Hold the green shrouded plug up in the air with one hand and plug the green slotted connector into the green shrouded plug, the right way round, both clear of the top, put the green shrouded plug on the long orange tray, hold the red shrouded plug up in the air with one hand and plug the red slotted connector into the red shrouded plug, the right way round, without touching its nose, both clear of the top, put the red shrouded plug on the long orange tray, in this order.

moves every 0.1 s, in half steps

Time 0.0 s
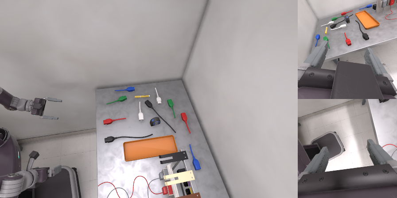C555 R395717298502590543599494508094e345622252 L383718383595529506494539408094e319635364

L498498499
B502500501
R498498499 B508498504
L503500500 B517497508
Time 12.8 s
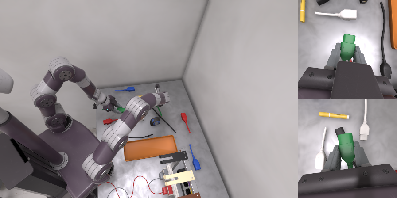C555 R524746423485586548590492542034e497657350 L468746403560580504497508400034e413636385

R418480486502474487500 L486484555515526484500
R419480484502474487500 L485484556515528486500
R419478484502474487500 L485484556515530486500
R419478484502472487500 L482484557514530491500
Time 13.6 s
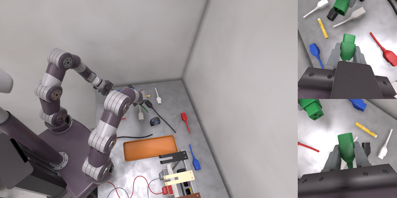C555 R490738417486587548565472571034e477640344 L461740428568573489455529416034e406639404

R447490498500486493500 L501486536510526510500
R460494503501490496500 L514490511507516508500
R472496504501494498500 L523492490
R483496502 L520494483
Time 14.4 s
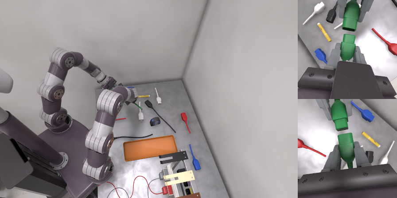C555 R480737419485587547558469575034e471639344 L464738431563576485443531424034e408639404

hold
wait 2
R499498494 L501498496
hold
R501498496
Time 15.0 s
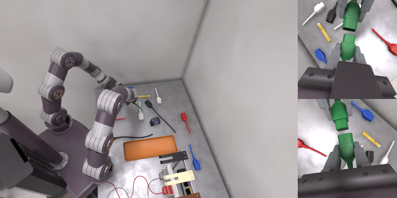C555 R480737418485587547558469575034e471639344 L465738431563576485443531424034e408639404

hold
hold
L502496497500502500500
L506496495
L509496494
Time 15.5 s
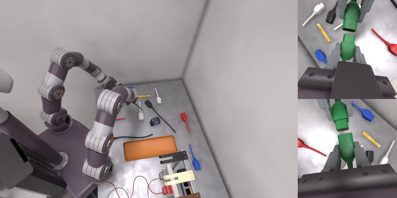C555 R480737418485587547558469575034e472639344 L465738430562577484443531424034e408639404

L509496494
L509496494
L508496493
L506498492
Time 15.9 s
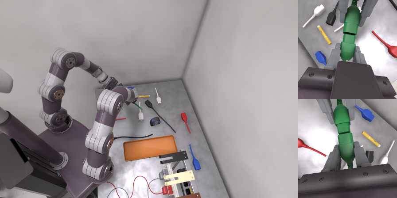C555 R480737418485587547558469575034e472639344 L467738430562577484443531424034e409639403

L506498492
L509496492
L510496490
hold
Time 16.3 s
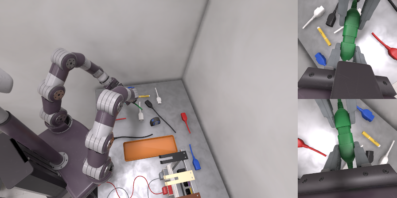C555 R480736418485587547558469575034e472638344 L469738428562577484443531424034e410638402

hold
hold
L506496492500502497500
R498500499 L511496488
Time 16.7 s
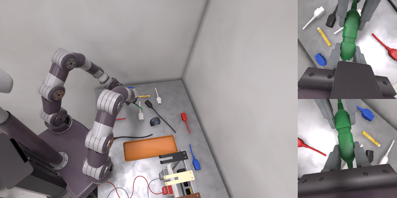C555 R480736418485587547558469575034e472638344 L470738428562577485443531424034e410638402

L516496485
L518496483497502498500
L518496483496502495500
R493500502502498501500 L519496484495504494500
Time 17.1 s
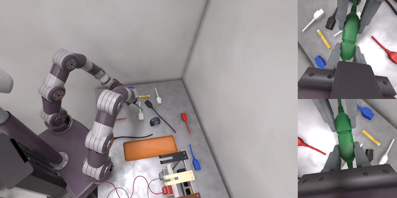C555 R481737417486587547558469575034e472638343 L472738426563576484443531424034e412638401

L522496481495504494500
L523496480494504491500
hold
hold
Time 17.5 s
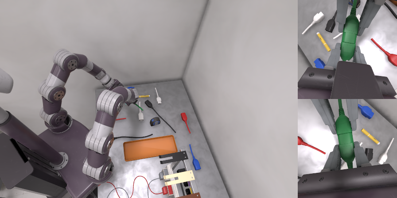C555 R482737417487588546558469575034e472638343 L474738425564575483442531424034e412639402

L512494487
hold
L512496487495502496500
L504496491497500498500
L497498498500496500500
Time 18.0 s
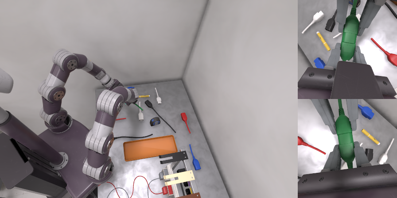C555 R481737417487588546558469575034e472638343 L473738425563576484443531424034e412639401

L492498501500496503500
R492498504 L489498504500498503500
L489500504500498503500
L490500503
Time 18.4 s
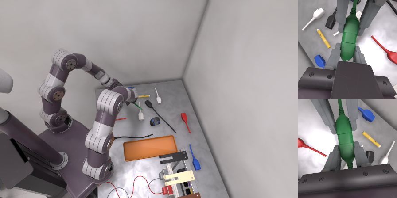C555 R480737418485587547557469576034e472639344 L471738426562577485443531423034e411638401

L493500502502498501500
hold
hold
L500498497500500500500
hold
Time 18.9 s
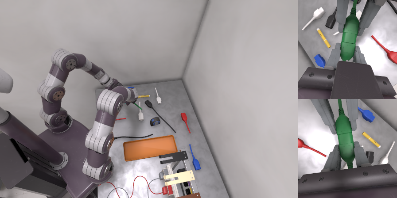C555 R480737418485587547557469576034e472639344 L471738426562577485443531423034e411638401

hold
hold
L500498497
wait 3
L498498499500500500532
hold
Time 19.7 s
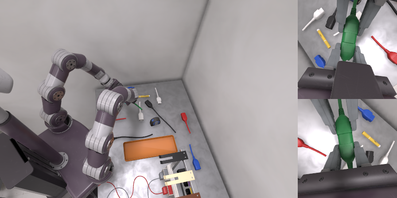C555 R480737418485587547557469576034e472639344 L472737426562577485443531424043e411638401

hold
hold
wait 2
L484486501502498501500
L468468506
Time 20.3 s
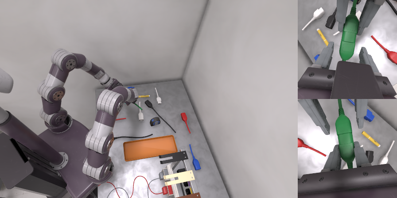C555 R480737418485587547558469576034e472639344 L470737426562577486444531423066e410637400

L458450509
R499498494501498498500 L457442508
R505496484499492494500 L470460503
R512492471496484489500 L490484500499500502500
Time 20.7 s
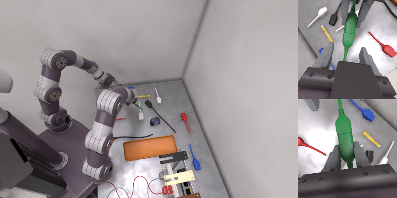C555 R480737417485587547555468577034e472638343 L462727428562577487444531423066e403632395

R517488460494476485500 L501498498
R520486453492472481500
R523486450492468481500
R522486451492466481500
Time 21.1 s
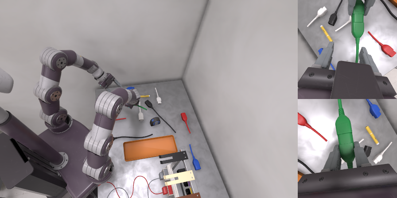C555 R485734408488591539534467588034e472635338 L463727428561578486444530423066e403632395

R521486456490468480500
R520486460489468482500
R519488462490466483500
R520488463490466483500
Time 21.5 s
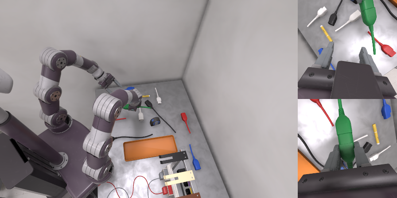C555 R489732399492595531507470595034e471632334 L462727428561578486444530423066e403632395

R519486464490466483500
R518486469490466483500
R518486473489466484500
R519488474489464484500
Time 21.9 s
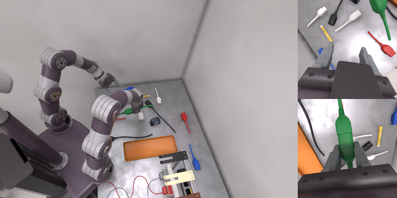C555 R493729393497597522479478595034e471631331 L462727428561578486444531423066e403632395

R518488476491464486500
R517488478491466486500
R516488479489466484500
R514490481488464486500
